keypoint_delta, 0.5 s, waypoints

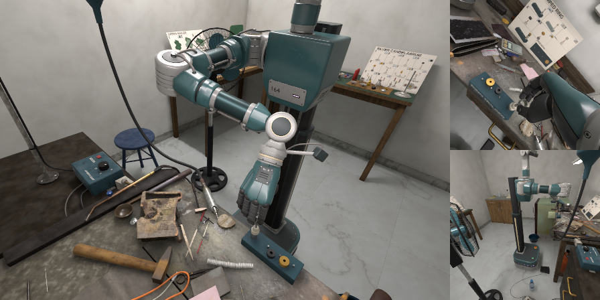R 113 451 360, 0 100 1, -44 1 -90, 13, tips 16 33 124, 21 60 126, 4 61 125, -12 54 122, -28 56 110. Base. Camera 1371, 3 58 82, 100 -5 0

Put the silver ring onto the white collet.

R497510503499501482510500504t500508498i499496499m500498499r500500500l500500500 B500500500
